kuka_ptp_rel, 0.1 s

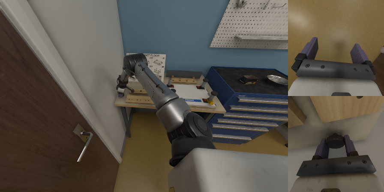R joints -64 128 -19 65 19 33 110, 440 -724 872, 26 0 -96, 0 100 0, 46. L joints 24 -11 138 48 6 9 140, 75 360 392, -31 44 -84, 93 31 -19, 94. Torso joints 337. Base. Head -85 44. Camera 167 -82 1490, 6 -72 -69, -100 -9 0

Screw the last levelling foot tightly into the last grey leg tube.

R: PTP_REL {A1 0.76, A2 0.17, A3 -0.59, A4 0.30, A5 -0.10, A6 0.17, A7 0.13}
R: GRIP(39.6)
